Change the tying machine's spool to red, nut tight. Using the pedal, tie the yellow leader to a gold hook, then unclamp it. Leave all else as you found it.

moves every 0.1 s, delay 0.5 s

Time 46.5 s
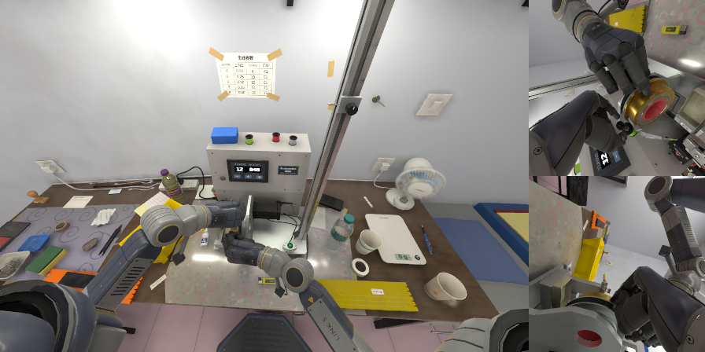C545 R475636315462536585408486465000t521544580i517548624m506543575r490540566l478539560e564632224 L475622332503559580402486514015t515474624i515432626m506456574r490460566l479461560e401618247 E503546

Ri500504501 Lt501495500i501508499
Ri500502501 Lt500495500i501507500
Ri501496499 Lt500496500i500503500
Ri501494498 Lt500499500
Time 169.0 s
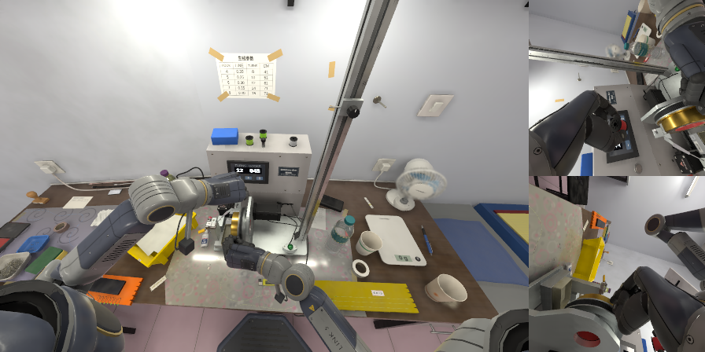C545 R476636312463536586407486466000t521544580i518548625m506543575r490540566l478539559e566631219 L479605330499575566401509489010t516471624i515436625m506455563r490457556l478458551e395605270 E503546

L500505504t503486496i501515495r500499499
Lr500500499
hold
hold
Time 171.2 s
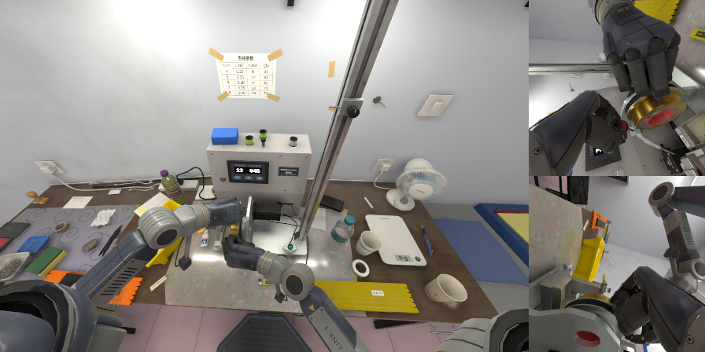C545 R476636312463536586407486466000t521544580i518548625m506543575r490540566l478539559e566631219 L476622331503568573400505499012t516472624i516436625m506455563r490457556l478458551e395612246 E503546

L501504504
L501505505
L501508507
L501509509
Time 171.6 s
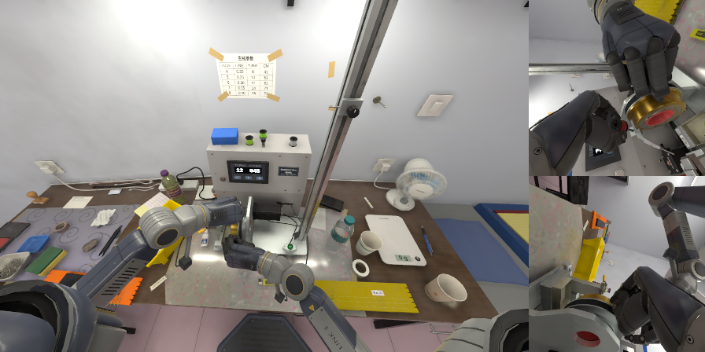C545 R476636312463536586407486466000t521544580i518548625m506543575r490540566l478539559e566631220 L476622332503568573400505499012t516472624i516436625m506455563r490457556l478458551e395612246 E503546

L501509510
L501509510
L501508509
L501505505
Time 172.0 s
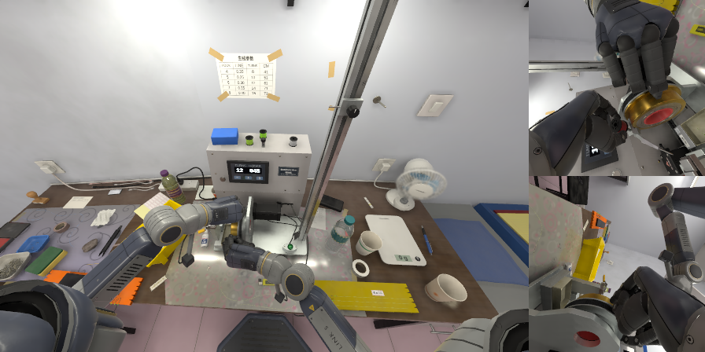C545 R476636312463536586407486466000t521544580i518548625m506543575r490540566l478539559e566631220 L476625334503568573400505499012t516473624i516436625m506455563r490457556l478458551e396612247 E503546

hold
hold
hold
R501499500
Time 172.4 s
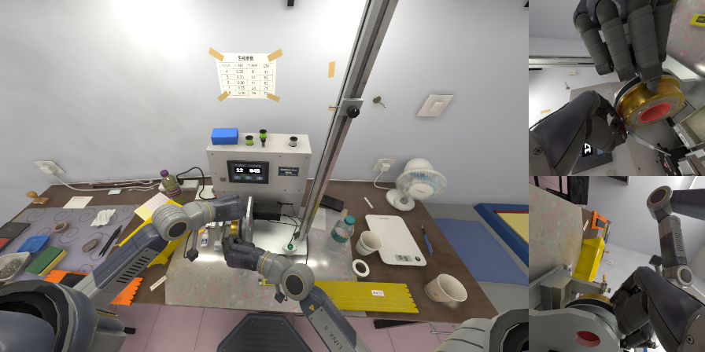C545 R476636312463536586407486466000t521544580i518548625m506543575r490540566l478539559e566631219 L476629339503568573400505499012t516472624i516436625m506455563r490457556l478458551e396613250 E503546

R501498502
R500499504
R500501504
R501501503
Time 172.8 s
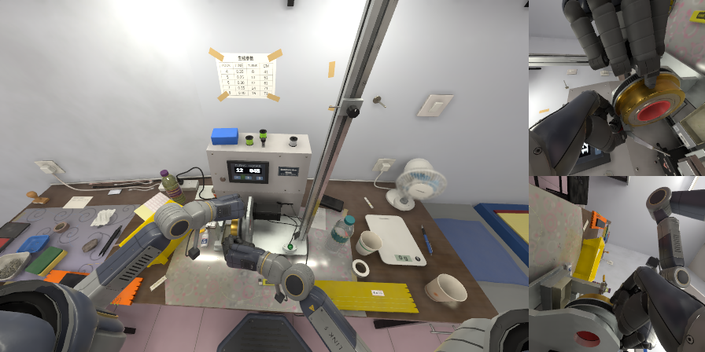C545 R476636312463536586407486466000t521544580i518548625m506543575r490540566l478539559e566631219 L476630340503568573400505499012t515472624i516436625m506455563r490457556l478458551e397613251 E503546

hold
R501500500500500500500i499500500
hold
R501500501
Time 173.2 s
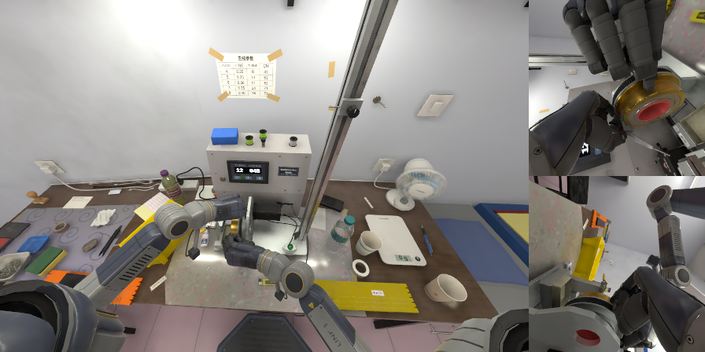C545 R476636314463536586407486466000t521544580i518548625m506543575r490540566l478539559e565632220 L476630340503568573400505499012t515472624i516436625m506455563r490457556l478458551e397613251 E503546

R501501503
R501502505
R501504508
R501505511 L500500500
R502506513
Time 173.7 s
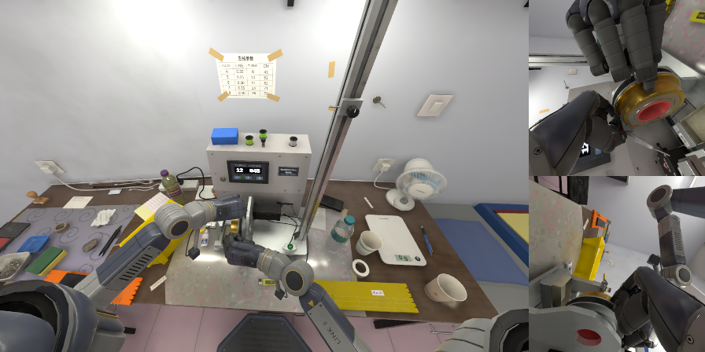C545 R476636314463537585407486466000t521544580i517548625m506543575r490540566l478539559e565632221 L476630340503568573400505499012t515472624i516436625m506455563r490457556l478458551e397613251 E503546

R502507516
R502508518i500501500 Lt503484496
R503508519
R502508520i499503501 Lt503481494i502517494
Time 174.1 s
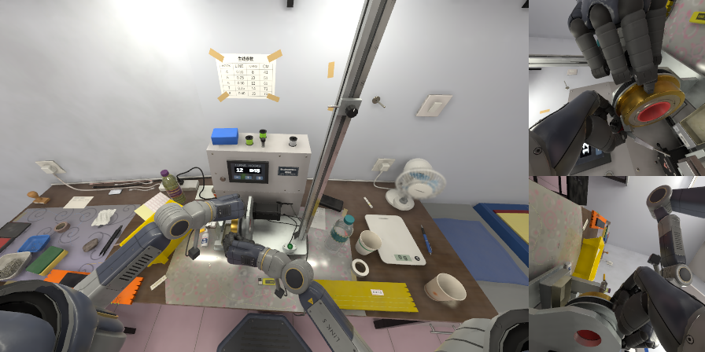C545 R475636315462536585408486465000t521544580i517547624m506543575r490540566l478539559e564632223 L476630340503568574400505499012t515473624i516436625m506455563r490457556l478458551e396613252 E503546

Ri499503501 Lt503477493i503520493
Ri499503501 Lt504474491i504523491
Ri499503501 Lt505471489i505526489
Ri499504501 L500502504499500499500t505466486i506531486
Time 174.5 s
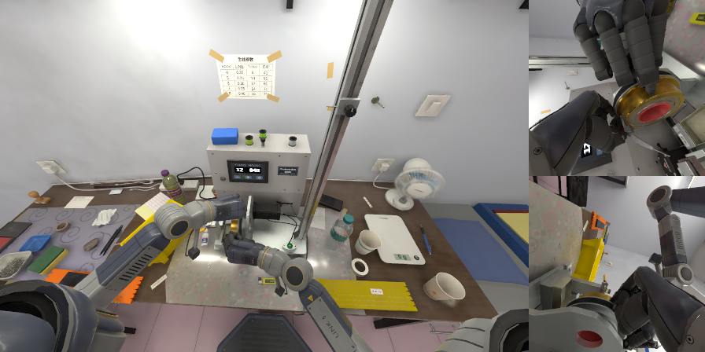C545 R475637316461537585408485464000t521544580i517547624m506543575r490540566l478539559e564632224 L476630341503567574400505499012t515473624i516436625m506455563r490457556l478458551e396613253 E503546

R502509521
R502512522
R503513522i499503501
R503513522
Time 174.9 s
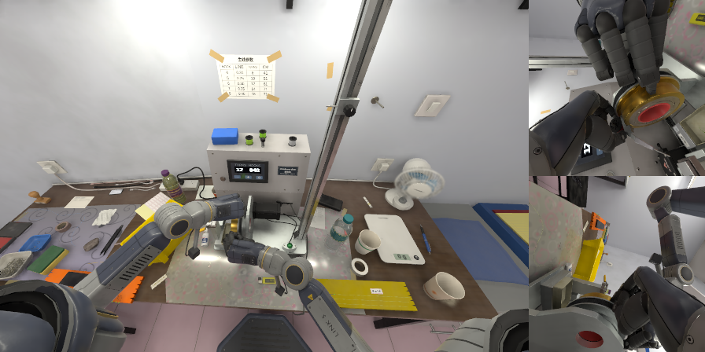C545 R475637316461537584408485463000t521544580i517547624m506543575r490540566l478539559e563633225 L476630341502567574400505499011t515472624i515436625m506455563r490457556l478458551e396613253 E503546

R502513523
R502514522i499503501
R503515522i499504501
R503515522i499504501
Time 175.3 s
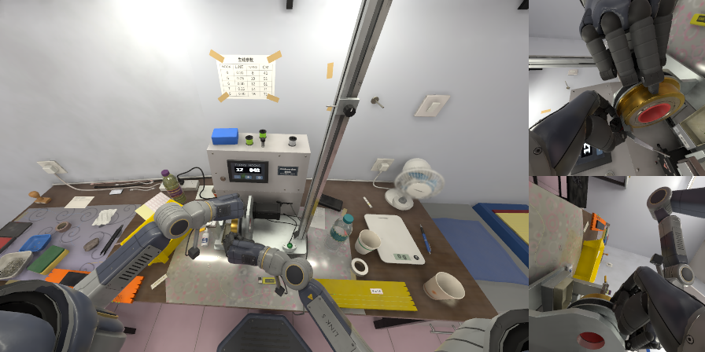C545 R475638316460537584408485463000t521544580i517546624m506543575r490540566l478539559e564633225 L476630341503568574400505499011t515472624i515437625m506455563r490457556l478458551e396613254 E503546

R503515522
Ri499504501
R503513523
R503512523
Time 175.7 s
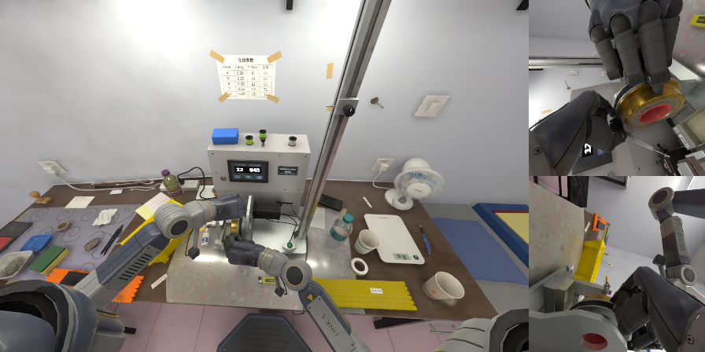C545 R475640317460536585408485463000t521544580i517548624m506543575r490540566l478539559e564633225 L476629341503567574400505499011t515472624i515437625m506455563r490457556l478458551e396613254 E503546

L500505508
L500505509497500500500
L500506510496500500500
L500506510497500500500
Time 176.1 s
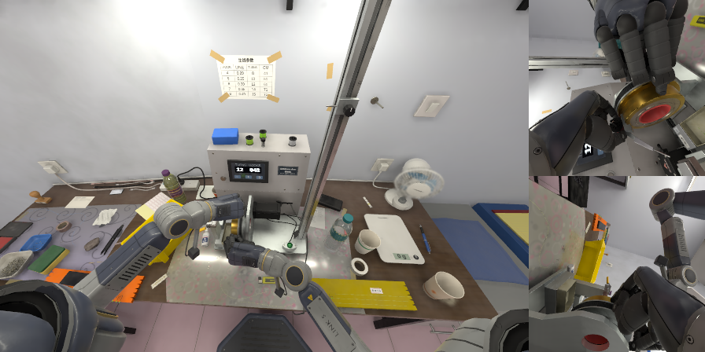C545 R475640316460535585408485463000t521544580i517549625m506543575r490540566l478539559e564632225 L476629341503567574400506499011t515472624i515437625m506455563r490457556l478458551e396613254 E503546

hold
Ri499504500
hold
Ri499504501 L500505508498500500500
L500507510496500501500
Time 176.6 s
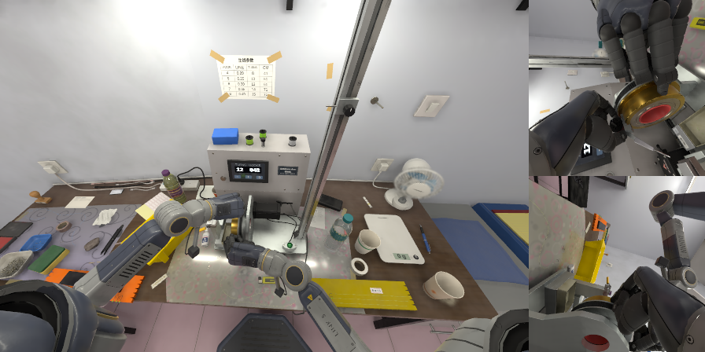C545 R475640317460535585408485463000t521544580i517549625m506543575r490540566l478539559e564632225 L476629342503569572400505499011t516472624i515438625m506455563r490457556l478458551e396613256 E503546

Ri499505501 L500508512494499501500e503500510
L499507511495499500500e503501507
L499507510497500500500i505528487e501501502
hold
hold
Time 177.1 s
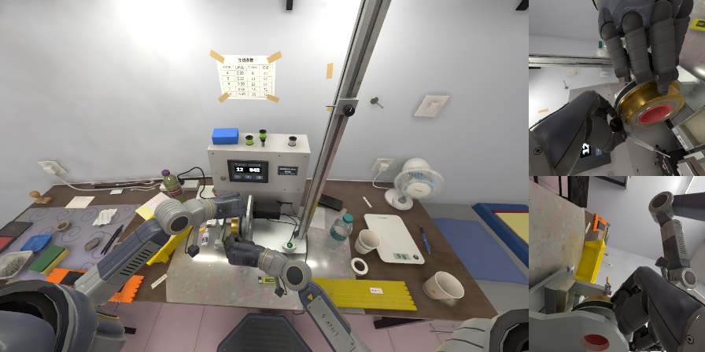C545 R475640317460535585408485463000t521544580i517549625m506543575r490540566l478539559e564632226 L476629342503571571400505499011t516472624i515438625m506455563r490457556l478458551e396612258 E503546

L499508510496500500500
L500509512493500500500
hold
hold
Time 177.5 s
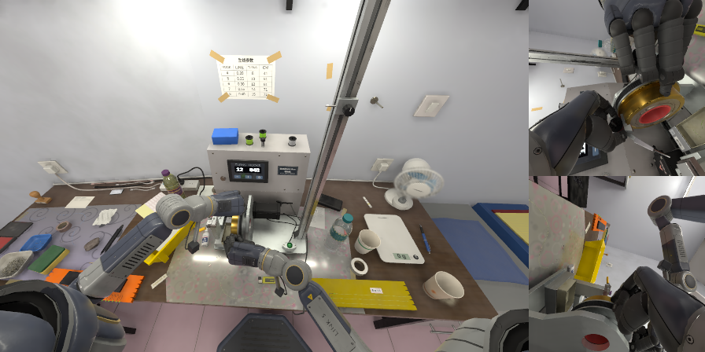C545 R475640317460536584408485463000t521544580i517551625m506543575r490540566l478539559e564633226 L476630342502574567400505499010t516472624i516438624m506455563r490457556l478458551e396612260 E503546

Ri499504501
hold
L499508510498500501500
L499509512495500501500
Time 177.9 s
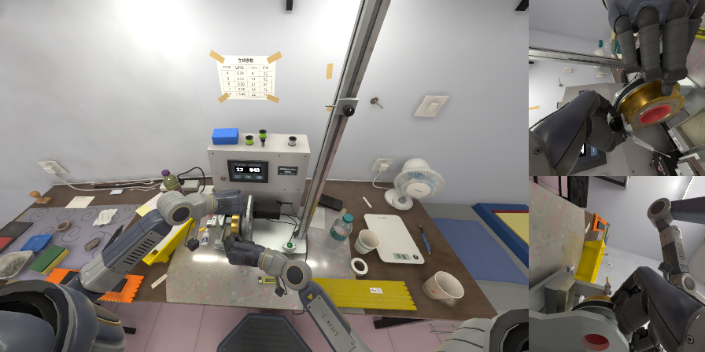C545 R475640317460536584408485463000t521544580i517551625m506543575r490540566l478539559e564633226 L476630343503577564400505499010t517472624i517439624m506455563r490457556l478458551e396611263 E503546

L499510513493499500500
L499509512495499500500
Ri500502500
R503512523
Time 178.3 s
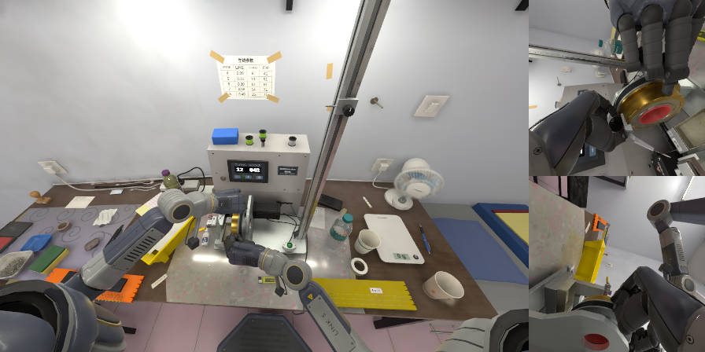C545 R475640317460536584408485463000t521544580i517551625m506543575r490540566l478539559e564633226 L476630343503578563400505499010t517472624i517439624m506455563r490457556l478458551e396611264 E503546

Ri500500499
R503513523i500499499
R504515523
R504517523
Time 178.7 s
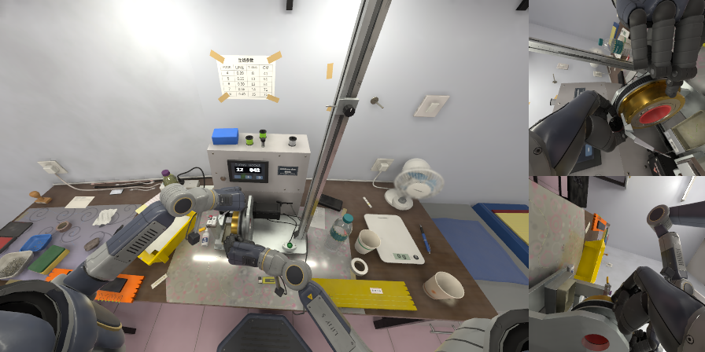C545 R475640317460536584408485463000t521544580i516553626m506543575r490540566l478539559e564633226 L476631344502582557400504498010t517472624i517439624m506455563r490457556l478458551e396609267 E503546

R504518524i500499499
R504518524
R505516525i500499499 Lt503466485i503526488
Ri500499499
hold
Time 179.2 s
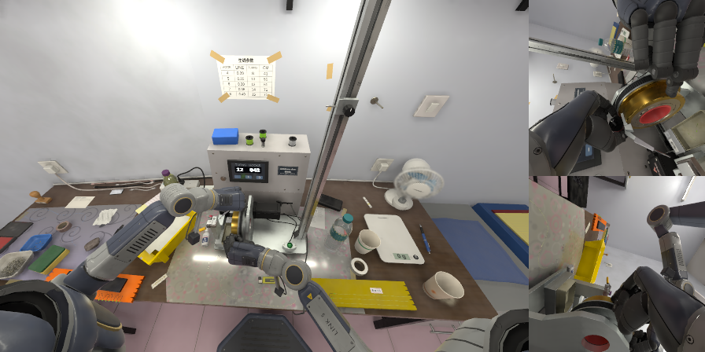C545 R475641317460535584408485463000t521544580i516552626m506543575r490540566l478539559e564633226 L476631344502582558400504498010t517472624i517439624m506455563r490457556l478458551e396609268 E503546

hold
R505510522 L500509510499500501500
R505506519i500498499
R504505513
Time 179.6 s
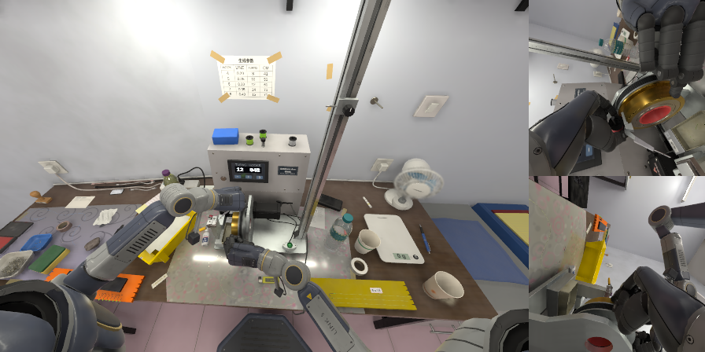C545 R475642317460535584409485463000t521544580i517552626m506543575r490540566l478539559e564633226 L476631344502582558400505498009t518471624i517439624m506455563r490457556l478458551e396609268 E503546

R504503508
R505496510499504498500 L500506507
R506490512499505497500
R507492512500505498500i501497498
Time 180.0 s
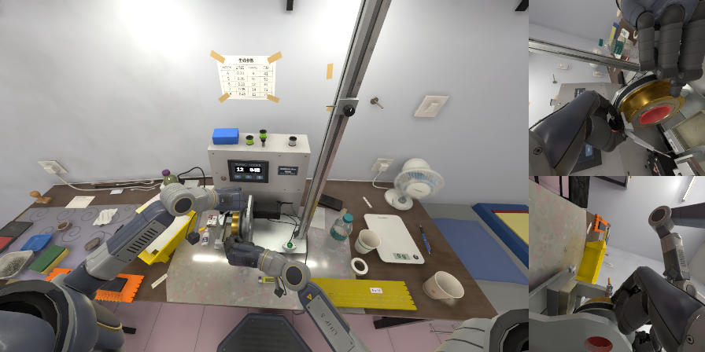C545 R475642317460536585408485463000t521544580i517552626m506543575r490540566l478539559e564632226 L476631344502582557400504498009t518471624i517439624m506455563r490457556l478458551e396609268 E503546

Ri501496498
hold
hold
R505499507i500495498
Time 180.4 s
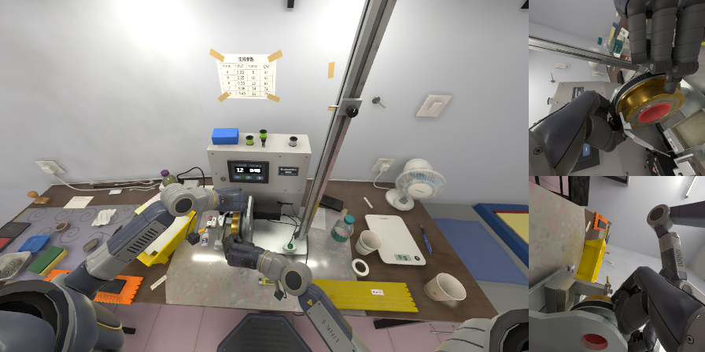C545 R476639314463537585407486466000t521544580i516552626m506543575r490540566l478539559e565632222 L476632343502583556400504498009t518471624i518438624m506455563r490457556l478458551e396609265 E503546

R505498504i500494498
R505498501 L500501502
R503498497
R501497492i500499499
R501496490i500500499
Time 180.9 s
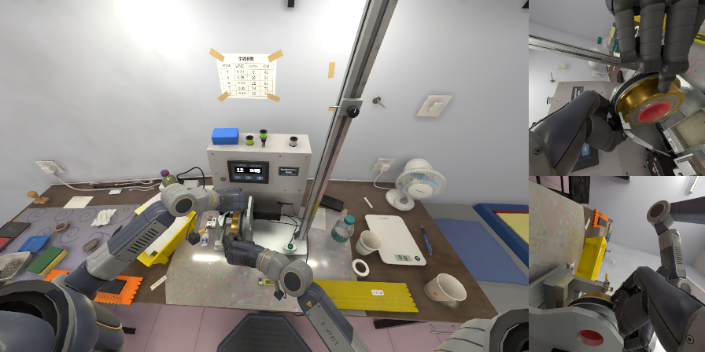C545 R476637315465538586406487468000t521544580i517553626m506543575r490540566l478539559e565632222 L476632343502582556400504498009t518471624i518438624m506455563r490457556l478458551e397609265 E503546

R501497493
Ri500501500
hold
hold
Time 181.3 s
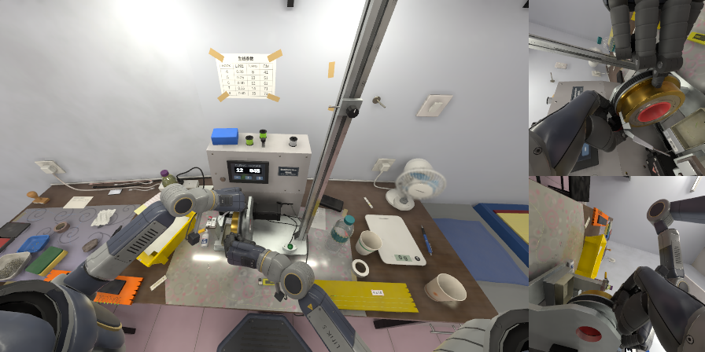C545 R477636314467538586406488469000t521544580i517547624m506543575r490540566l478539559e565632220 L476633343502583556400504498009t518471624i518438624m506455563r490457556l478458551e396609264 E503546

Ri500501500
hold
R501501500
hold
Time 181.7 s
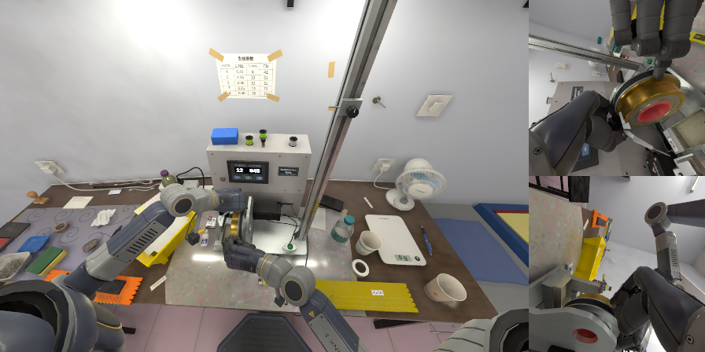C545 R477635311467538587406488469000t521544580i518545623m506543575r490540566l478539559e566631218 L476633343502583556400504498009t518471624i518438624m506455563r490457556l478458551e396609264 E503546

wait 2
L500501500507499500500
L500501499514499500500
L500501498517500500500
L500500498516500500500
L500500499510500500500
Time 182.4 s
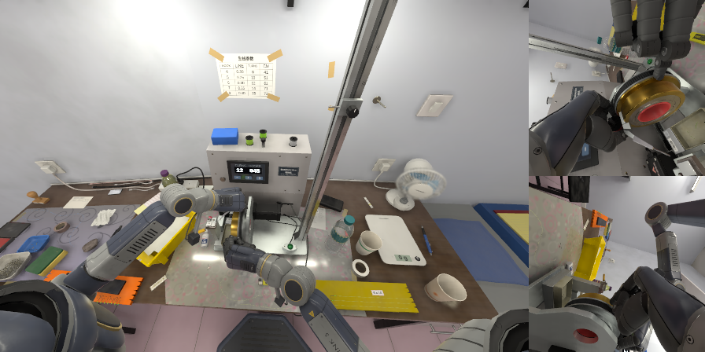C545 R477635311467538587406488469000t521544580i518545623m506543575r490540566l478539559e566631218 L476633343502583556400504498009t518471624i518438624m506455563r490457556l478458551e396609264 E503546

hold
L501501501
hold
L501500500500500500500
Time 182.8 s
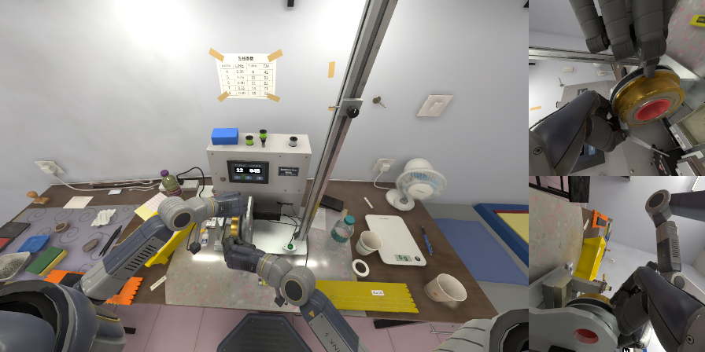C545 R477635311467538587406488469000t521544580i518545623m506543575r490540566l478539559e566631218 L476632342503571570400505499009t518471624i518438625m506455563r490457556l478458551e397613256 E503546

hold
hold
hold
L501499499500500500500
hold
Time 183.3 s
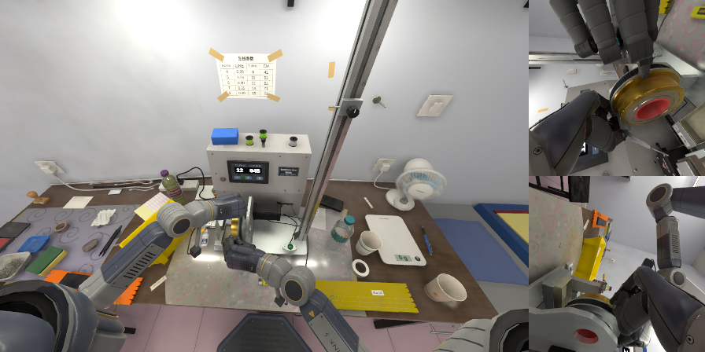C545 R477635311467538587406488469000t521544580i518545623m506543575r490540566l478539559e566631218 L476632342503568573400505499009t518471624i518437625m506455563r490457556l478458551e398614251 E503546

hold
hold
Lt502468487i503528488
Lt501484495i501514496
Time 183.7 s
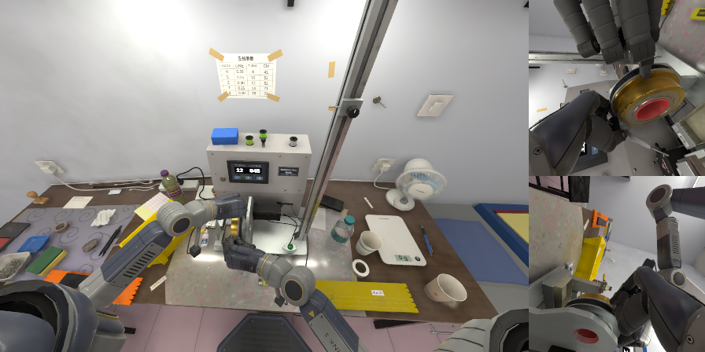C545 R477635311467538587406488469000t521544580i518545623m506543575r490540566l478539559e566631218 L476632342503569572400505499009t518471624i518437625m506455563r490457556l478458551e398614252 E503546

Lt501500500i501500500
Lt501501500i501499500
Lt500502500i500497500
Lt500503500i500497500
Lt499505500i499494500m500501503r500501502l500501502
Lt498505500i498492500m500500506r500503504l500501503
Lt498503500i497491500m500500506r500502506l501502506
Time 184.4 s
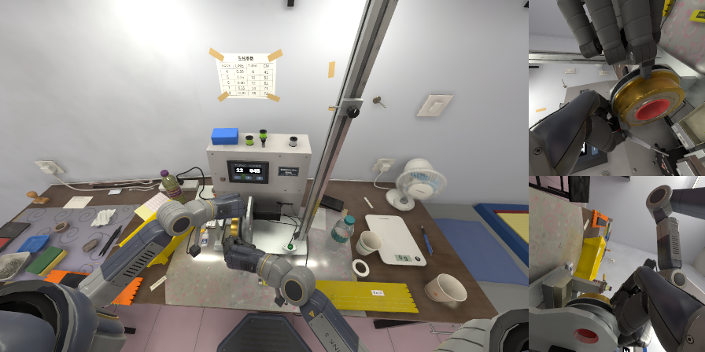C545 R477635311467538587406488469000t521544580i518545623m506543575r490540566l478539559e566631218 L476632342503569572400505499011t517472624i517437625m506455563r490457556l478458551e398614252 E503546

Lt499500500i498491500m500499505r500501504l500501504
Li498492500m500500503l500500503
Li498492500m500500504r500500502l500500502
Lt499500500m500500504
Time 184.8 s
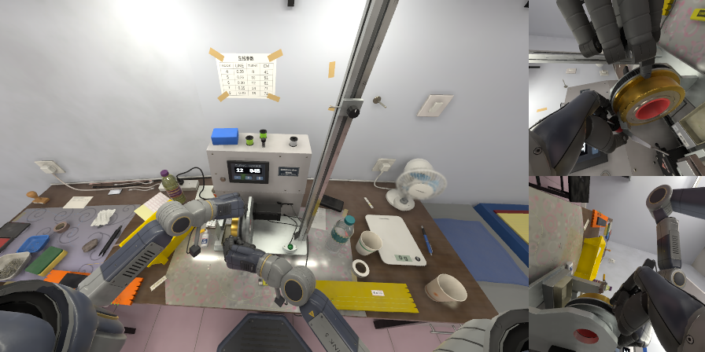C545 R477635311467538587406488469000t521544580i518545623m506543575r490540566l478539559e566631218 L476632342503569572400506499016t517476624i517434625m506455564r490457556l478458551e398614252 E503546

Li499492501m500500505r500500502
Lm500501505r500500502l501500501
Lr500500502
L504498497501500500500m500501500
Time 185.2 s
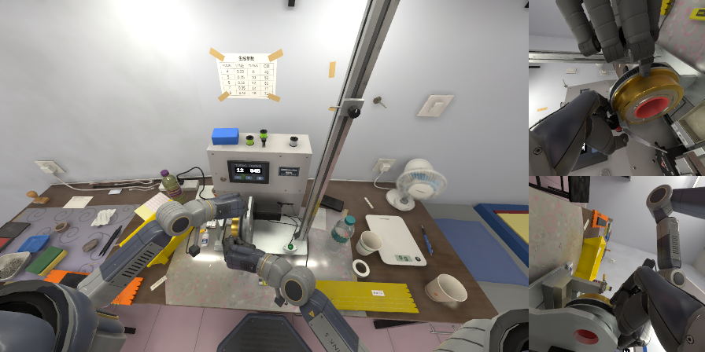C545 R477635311467538587406488469000t521544580i518545623m506543575r490540566l478539559e566631218 L476632342503569572400506499020t516478624i515429625m506455571r490459562l478460557e398614252 E503546

L504496494503500500500i500494500l500501501
L503493491m500500498
L502490488
L501483481499499501500m500500499
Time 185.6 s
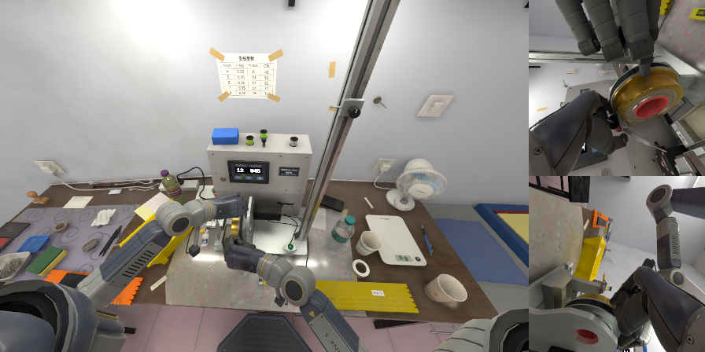C545 R477635311467538587406488469000t521544580i518545623m506543575r490540566l478539559e567631218 L476632342503569573400506499021t515478624i514427625m506456577r490460565l479460558e398614252 E503546

L499474473498499500500m500500499
L498465481495496499500i500505500
L499460499489492498500i501507500
L502458512486489496500
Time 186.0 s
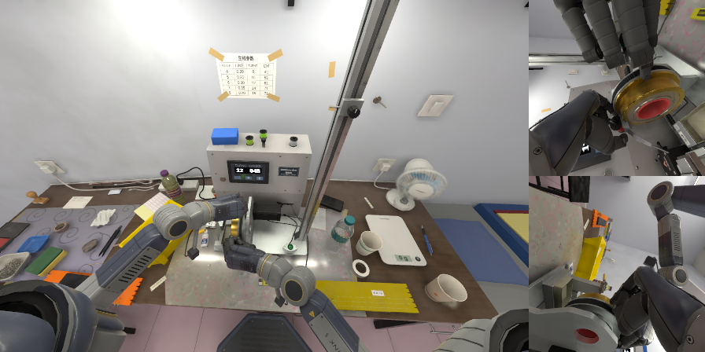C545 R477635311467538587406488469000t521544580i518545623m506543575r490540566l478539559e566631218 L475630340503567574400506499022t515478624i514425625m507457576r490460566l479461559e398614249 E503546

L504458517486488496500e497472565
L505460519487488496500e498463562
L507461519487488496500
L510463519487488495500
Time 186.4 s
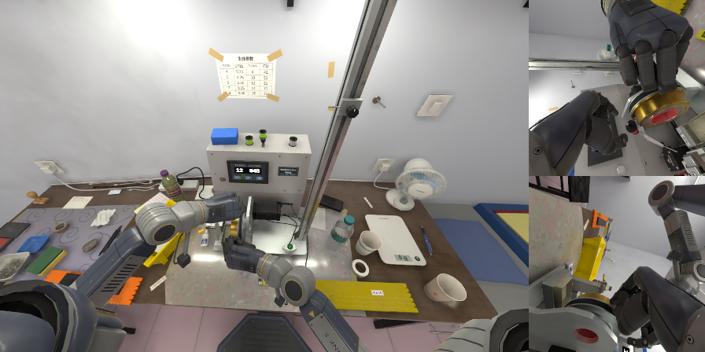C545 R477635311467537587406488469000t521544580i518545623m506543575r490540566l478539559e566631218 L474615333500573568401507492022t515478624i515426626m507457574r490460566l479461560e396612255 E503546

L514467522487488495500
L518472525486488496500
L521475527486488496500
L524477528487488496500
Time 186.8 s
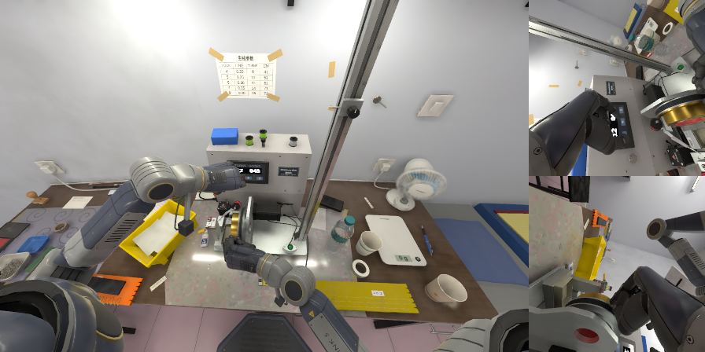C545 R477635311467538587406488469000t521544580i518545623m506543575r490540566l478539559e566631217 L476600339495585553404510475021t515478624i515428626m507457574r490460566l479461560e395601275 E503546

L526479528487488496500e531469530
L526480529487488496500e531471525
L526481530488488496500e534472522
L522486535490490496500e534477518
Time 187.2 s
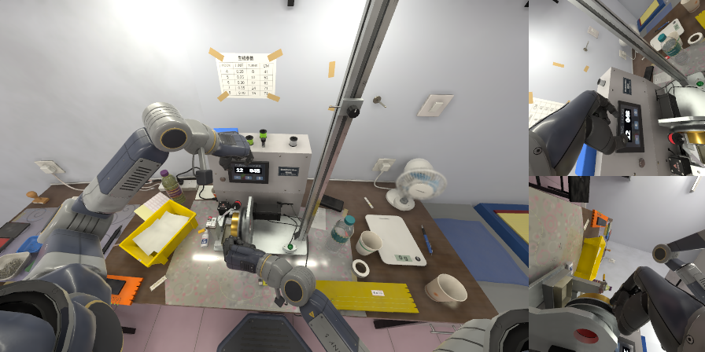C545 R477635311467538587406488469000t521544580i518545623m506543575r490540566l478539559e566631218 L482587349494595532411509456020t515478624i515428626m507457574r490460566l479461560e402585296 E503546

L516493542493493497500e533482514
L509503537497496499500
L503513524
L499513511501500500500
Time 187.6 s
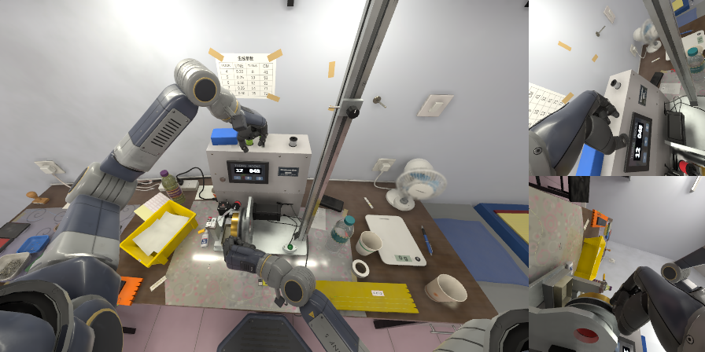C545 R477635311467538587406488469000t521544580i518545623m506543575r490540566l478539559e566631217 L493578361496599510421503439020t515478624i515428626m507457574r490460566l479461560e415572310 E503546

L499506502
hold
L500500499
Lt500501500i499501500
